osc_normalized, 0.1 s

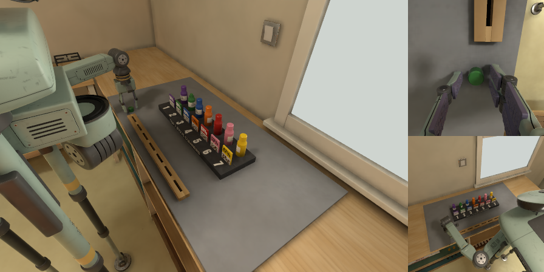R 429 463 41, 0 0 -100, -100 0 0, 46. Base. Camera 244 -501 606, 43 64 -64, 84 -54 2

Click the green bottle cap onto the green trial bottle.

[0.000, -0.001, -0.010, 0.000, 0.000, 0.000, 0.72, 0.000, 0.000, 0.000]
